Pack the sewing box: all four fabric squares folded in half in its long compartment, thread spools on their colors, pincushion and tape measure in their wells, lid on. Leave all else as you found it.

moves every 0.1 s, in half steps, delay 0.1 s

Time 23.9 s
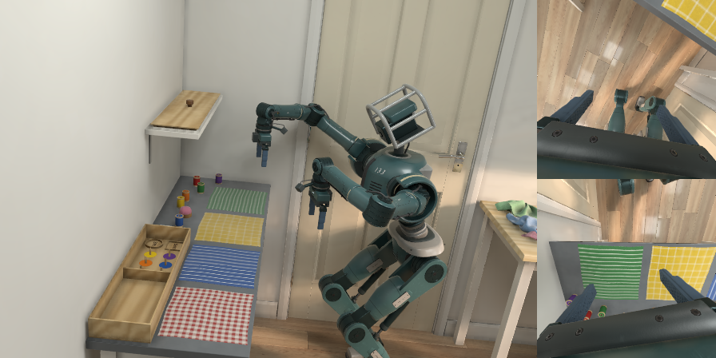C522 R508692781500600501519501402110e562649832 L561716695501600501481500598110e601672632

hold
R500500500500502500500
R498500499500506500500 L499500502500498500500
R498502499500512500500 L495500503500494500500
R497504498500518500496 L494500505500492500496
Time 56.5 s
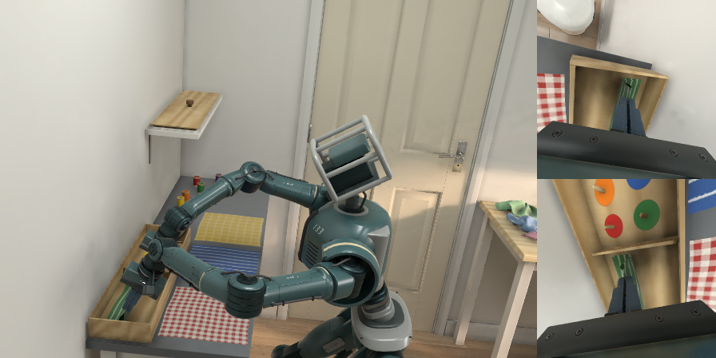C522 R422731609457590502590543495002e497664660 L420731562457590502410457505002e500678510

R516518499500500487500 L516518499499500489500
R516518499500500487500 L516518499499500489500
R517520498500500487500 L517520498500500487500
R517520498500500487500 L517518498500500487500
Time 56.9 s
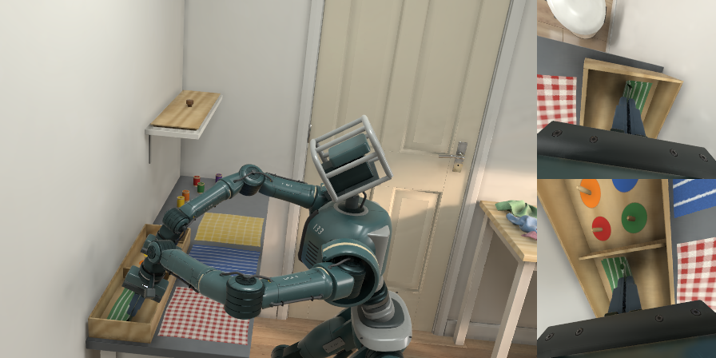C522 R426735609465594502594535495002e497666660 L423735562465594502406465505002e499679511

R517520498500500487500 L516520499498500486500
R516520499499500489500 L514520498497500488500
R516520499499500489500 L516520499499500489500
R513518500499500489500 L513518500500500490500
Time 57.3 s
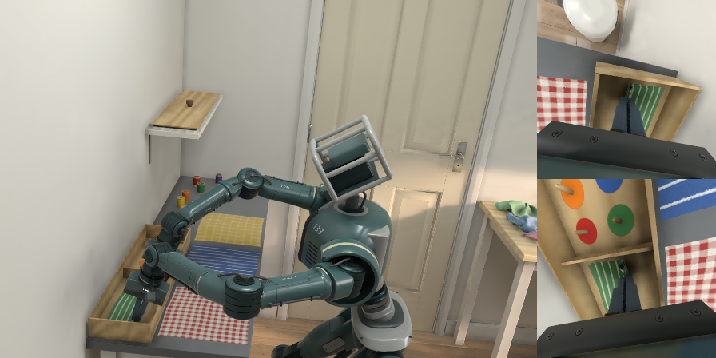C522 R429739609474596501596526495002e496669659 L427739561474597501404474505002e498680512

R510516500500500490500 L510516500500500490500
R507512501501500493500 L508512499
R506508499 L504506498498500496500
L501504498
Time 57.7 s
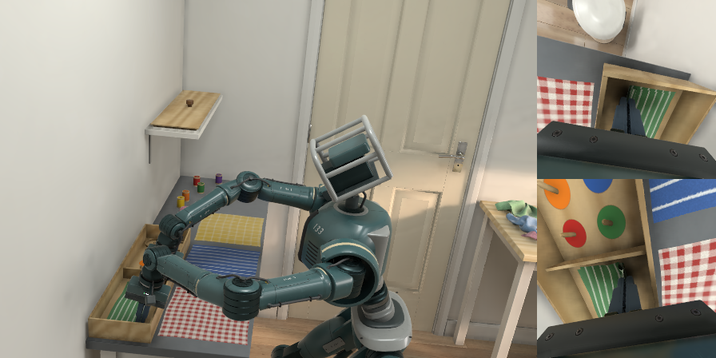C522 R431742608479598501598521495002e496671659 L429742561479598501402479505002e498681513

L500502500
hold
hold
R500500500498500499515 L500500500502500501514
hold
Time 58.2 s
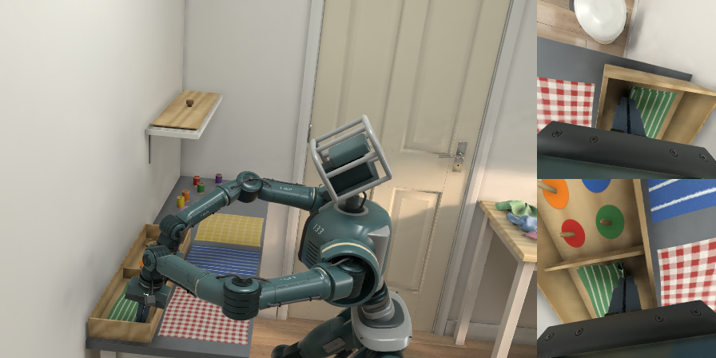C522 R431742608479598501598521495002e496671659 L429742561479598501402479505002e498681513

L500500500500500500500
R500500500
R500498500 L500498500
R500494500501500498500 L500494500500500497500
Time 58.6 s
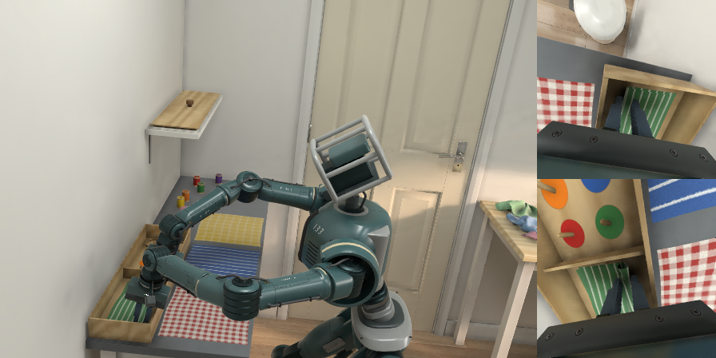C522 R431742609479598501598521495017e496672659 L429742561479598501402479505016e498681513

R500486500501500496500 L502486501
R503478500499500494500 L503476500499500494500
R506472499499500494500 L504470498501500493500
R503468500501500493500 L503468500501500493500
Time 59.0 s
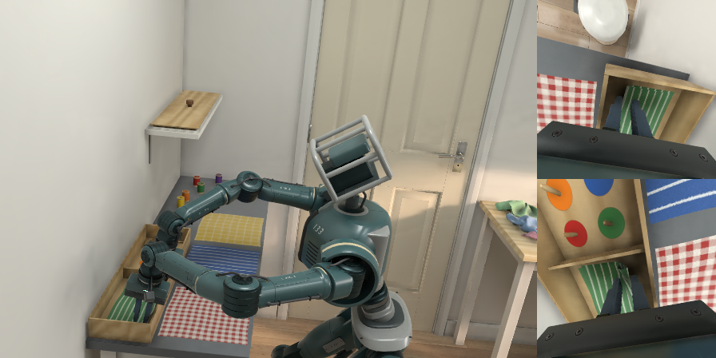C522 R432737609483598501598517495017e496670658 L429737561483599501402483505016e497679514

R504468498499500492500 L504468501499500492500
R506466499499500492500 L504466501499500492500
R506466502501500493500 L507466501499500494500
R507466498499500494500 L508466499499500494500
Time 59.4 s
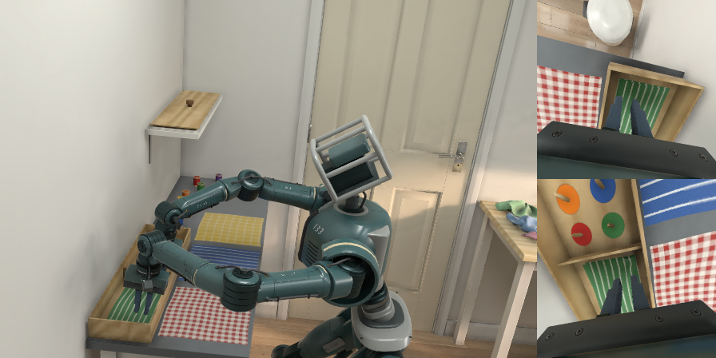C522 R433730609489599501599511495017e497669656 L430730561488599501401488505016e497676516

R507468498499500494500 L506468499499500494500
R507470501499500494500 L506470499499500494500
R506474499 L506476499499500494500
R504482501500500497500 L504482501
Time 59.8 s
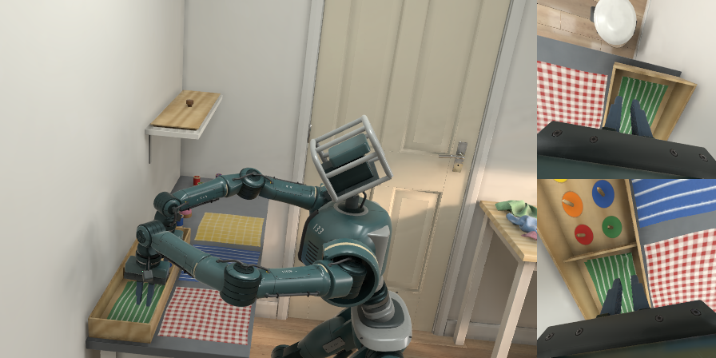C522 R434723608492600500600508495017e497666655 L432723561493600500400493505016e496674517

R502492501 L503490500
R500498500
hold
hold
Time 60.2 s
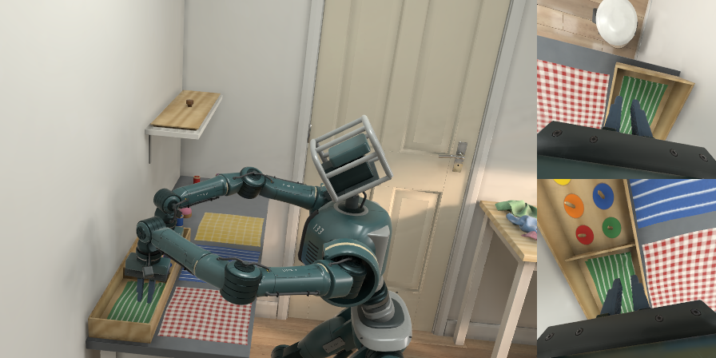C522 R434722608493600500600507495017e497666655 L432722561493600500400493506016e497673517

hold
R504498501 L504498501
R512496501500500497503 L510496500500500497504
R520494500501500496500 L520494500499500494500
R531492499499500494505 L530492501499500494504e511486486
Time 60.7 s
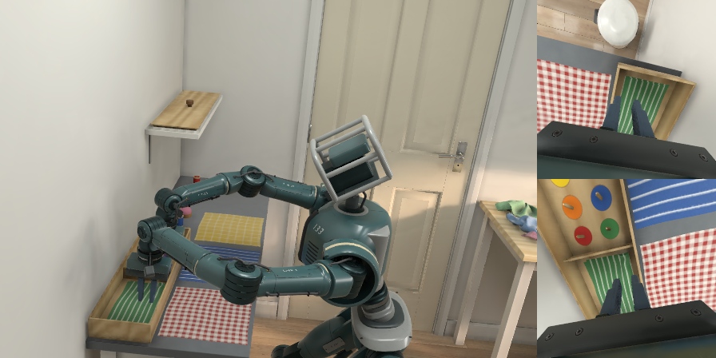C522 R437722609495600501600505495020e498665656 L434721561495600500400495506020e497673516

R541490499499500494500 L543492500499500494500e513488480
R550490501499500494504 L550492501501500493504
R556494500499500494500 L553496501501500493500
R556498500499500494504 L556498500499500494503
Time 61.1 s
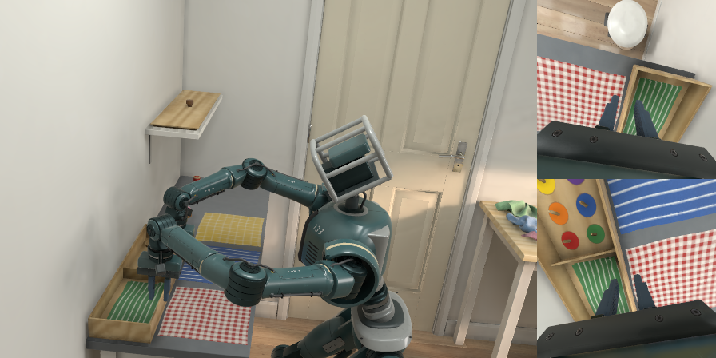C522 R447720609498600500600502494027e499659664 L444720561499600500400499506028e500671511

R556502500 L557500501
R554506499501500498504 L556506500500500500504
R557510499 L557512499
R557516499498500499504e510480526 L556516500500500500504
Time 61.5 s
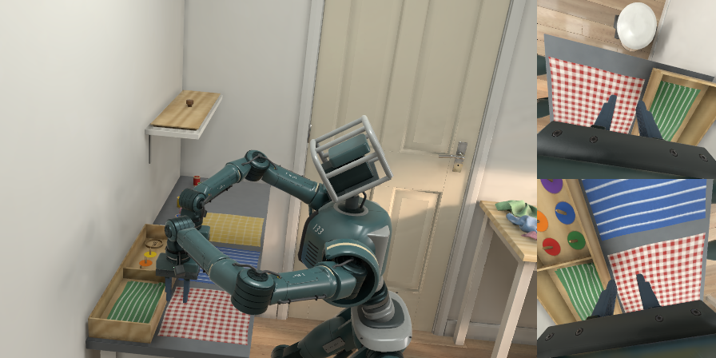C522 R460721609499600501600501494035e500655671 L457721562500600500400500506035e505672504

R553520501 L553520501
R550522501500500500504 L550524498501500498504
R544528499 L545528497
R537532498 L537532498
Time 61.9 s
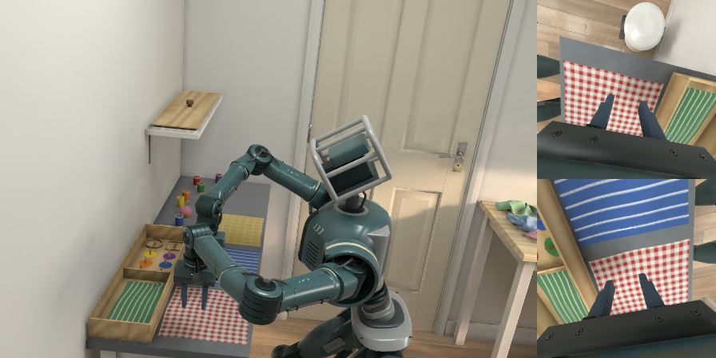C522 R471726609499600500600501494043e502653675 L468726562500600500400500506043e509674499

R528534497 L527534498
R520532498501500498503 L520530498498500499503
R511522499 L513522500
R506514499 L507514501500500500500
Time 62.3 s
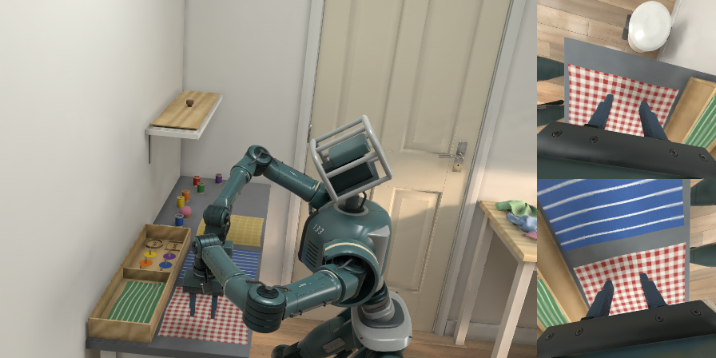C522 R475732609500600501600500494046e501654675 L473732561500600500400500506046e511677497

L503508500
R503502500
hold
hold
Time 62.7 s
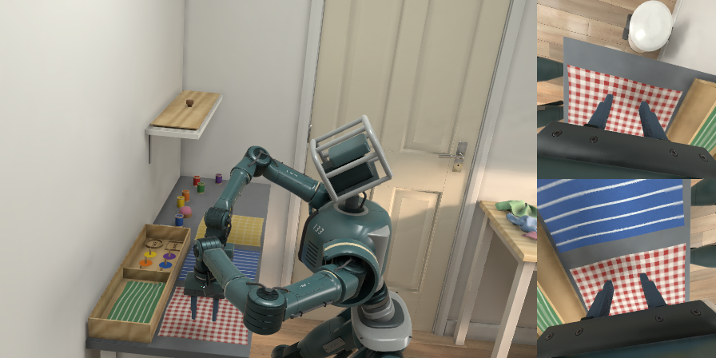C522 R476733609500600501600500494046e501654675 L473733561500600500400500506046e511677496

R499504502 L500504500
R499512502 L500510500
R500522500 L500520500e500500500
R503528500 L500528500
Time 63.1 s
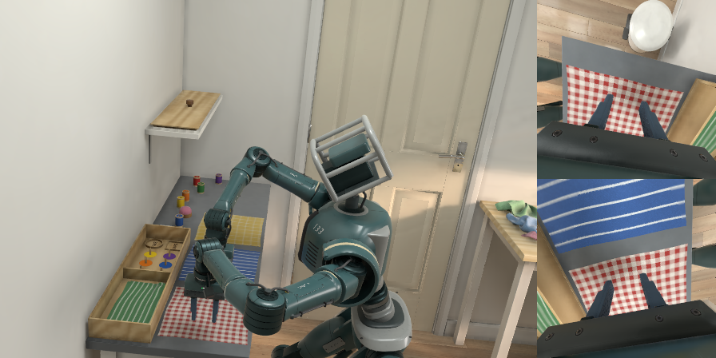C522 R476736609500600501600500494046e501655675 L473736561500600500400500505046e511677496

R503530500 L500532500
R502530501 L502530501500502500500
R502530501500502500500 L502528501
R503526500 L499526502
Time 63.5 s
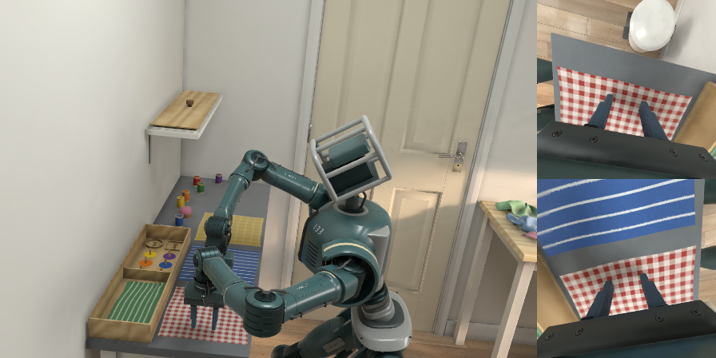C522 R476743609500600501600500494046e499658674 L474742562500600500400500506046e510680497

R502522501 L500524500
R500520500 L500520500
R500514500 L500514500
R500508500
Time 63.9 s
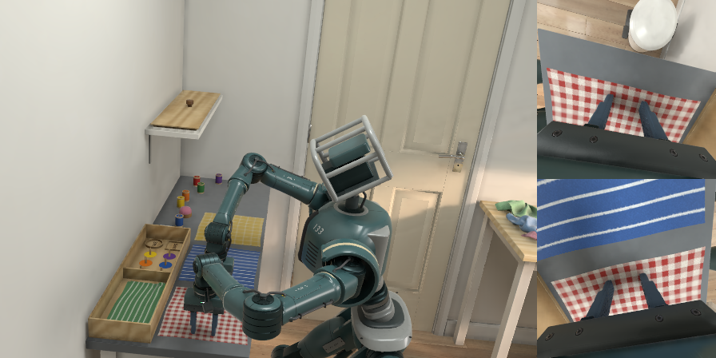C522 R477746609500600500600500494046e499660673 L473746562500600500400500506045e510681497

L500506500
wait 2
R500508500500500500490 L500506500500500500490
R500508500500500500490 L500506500500500500490
R500508500500500500490 L500506500500500500490
R500508500500500500490 L498506499500500500490
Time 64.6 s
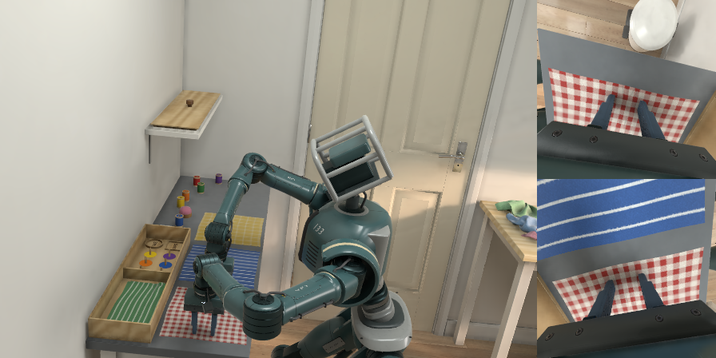C522 R477746609500600500600500494036e499660674 L474746562500600500400500507035e510681497

R500508500500500500490 L498506499500500500490
R499508502500500500490 L498506499500500500490
R499508502500500500490 L498506499500500500490
R499508502500500500490 L498506499500500500491
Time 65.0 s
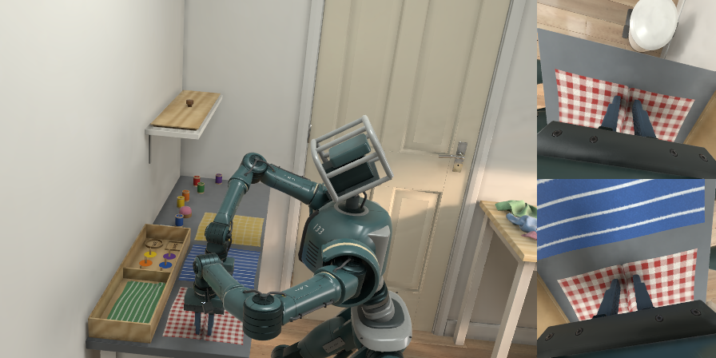C522 R477746609500600500600500494018e499660674 L474746562500600500400500507017e510682497

R499508502500500500491 L498506499500500500491
R499508502500500500495 L498506499500500500495
R499508502500500500495
R499508502500500500495
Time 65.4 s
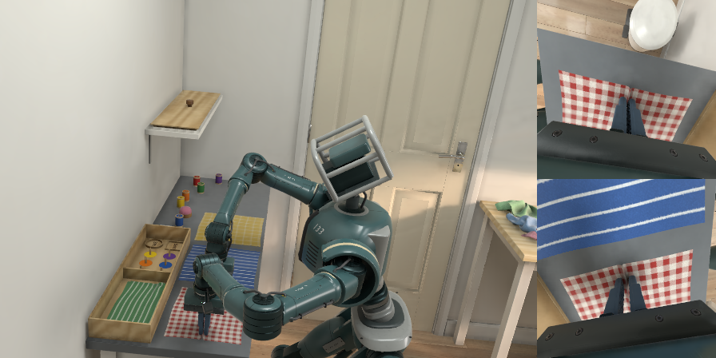C522 R477746609500600500600500494005e499660674 L474746562500600500400500507002e510682497

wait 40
R499506502 L498502499
R499502502 L498500499
R499496502 L500492500
R500486500 L501484498
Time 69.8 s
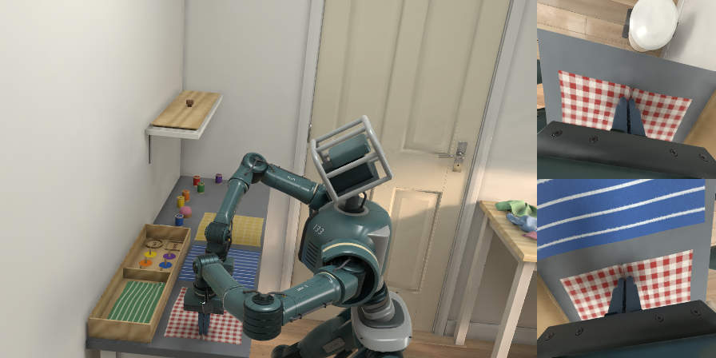C522 R477746609500600500600500494002e499660674 L473746562501600500400501507002e510681497

R500474500 L500474500
R500468500 L500470500
R500464500 L500464500
R500460500 L500460500
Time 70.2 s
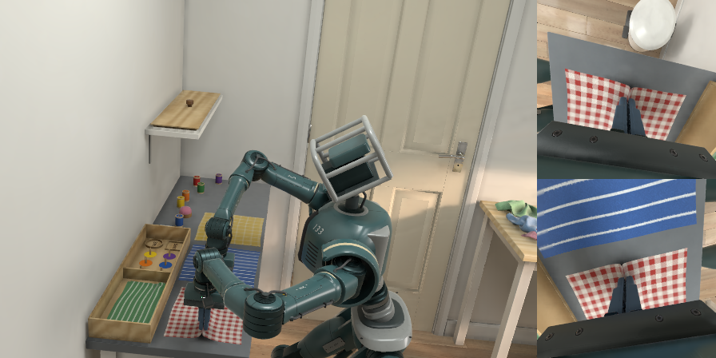C522 R477740609500600500600500493002e500657675 L474740562500600500400500507002e511679496

R500456500 L500454500
R500454500 L500454500
R500452500 L500454500
R500454500 L500454500e502472504
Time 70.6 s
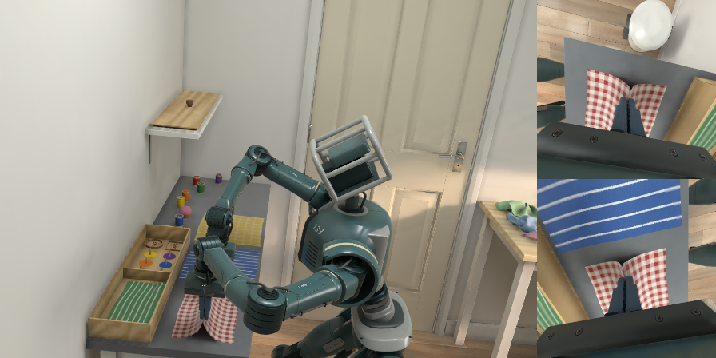C522 R477730609500600500600500494002e502652676 L473730562500600500400500507002e511675496

R498454499 L500454500499500502500e503474502
R496454499502500501500 L497454500
R492452501502500504500 L493454499500498503500
R490452500501498506500 L491452498501498506500
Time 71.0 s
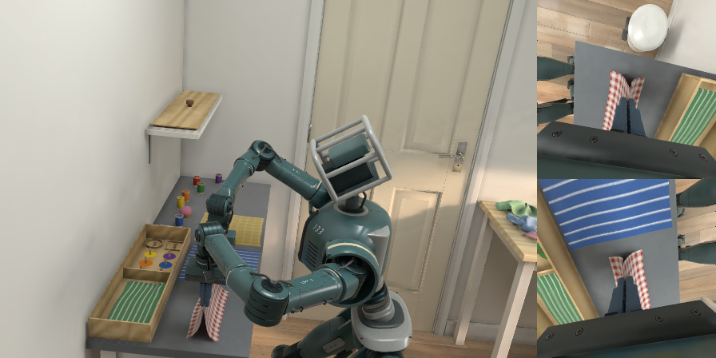C522 R476720609499600500600501493002e505648677 L473720562499600500400499507002e512671497

R487454500499498507500 L488454499501498508500
R484458501501500508500 L486456499500498510500
R483464499501500508500 L484464501500500510500
R481468498501500511500 L483470499500500510500
